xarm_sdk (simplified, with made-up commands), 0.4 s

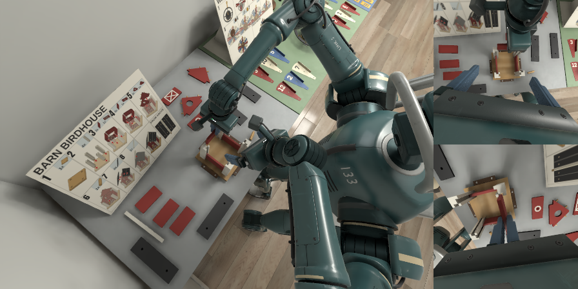R 451 -73 167, 0 0 -100, 91 -42 0, 7. L 358 13 291, 39 -33 -86, -65 -76 0, 110. Base. Camera 443 249 819, -1 -38 -92, -97 -21 10
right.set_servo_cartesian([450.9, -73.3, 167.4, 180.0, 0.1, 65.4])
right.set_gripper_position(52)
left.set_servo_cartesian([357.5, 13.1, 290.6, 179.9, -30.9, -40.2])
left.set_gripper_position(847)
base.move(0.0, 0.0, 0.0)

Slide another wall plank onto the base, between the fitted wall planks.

right.set_servo_cartesian([451.2, -73.4, 156.5, 180.0, 0.1, 65.4])
right.set_gripper_position(0)
